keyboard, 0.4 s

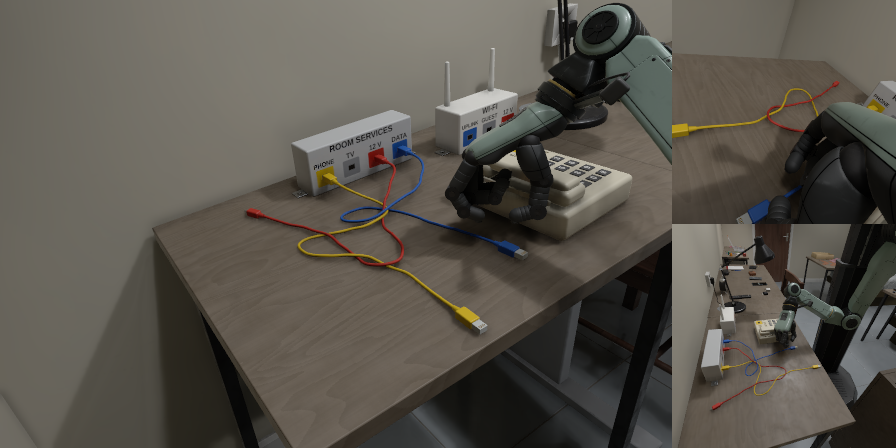R 179 373 585, -8 96 -28, -97 0 26, 16, tips 23 31 129, 23 81 130, 8 52 89, -13 48 80. Base. Camera 1172, -6 51 86, 99 11 0

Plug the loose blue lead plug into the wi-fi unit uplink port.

> d1 f2 s2 q2
